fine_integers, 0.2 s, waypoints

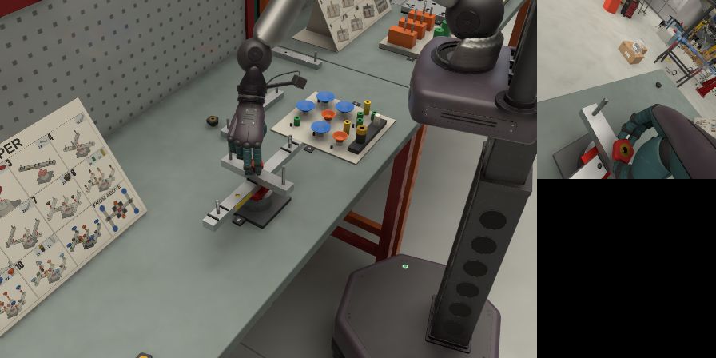R 445 290 126, 0 -1 -100, -21 98 -1, 26, tips 13 24 124, 25 66 125, 6 65 125, -10 41 57, -21 41 51. Base. Camera 81 1179 909, 27 -71 -65, -94 -35 0
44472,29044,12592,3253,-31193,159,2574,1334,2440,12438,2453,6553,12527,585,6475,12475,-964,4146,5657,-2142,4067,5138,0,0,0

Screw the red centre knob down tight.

44408,29003,12631,-7697,-30433,15,1112,1708,4793,11741,2252,5456,12177,565,5706,12186,-1016,4273,5577,-2124,4124,5077,0,23,-1
